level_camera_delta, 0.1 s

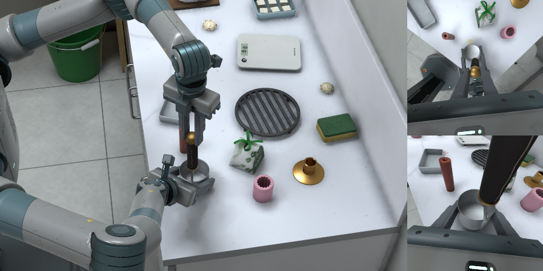R -11 1470 1126, 42 58 70, 86 0 -52, 79. L -21 1262 1089, 0 100 0, 85 0 -53, 28. Camera 1495, 0 76 65, 100 -1 0

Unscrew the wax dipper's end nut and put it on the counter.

R500500500500500499490 L499499499501432501473
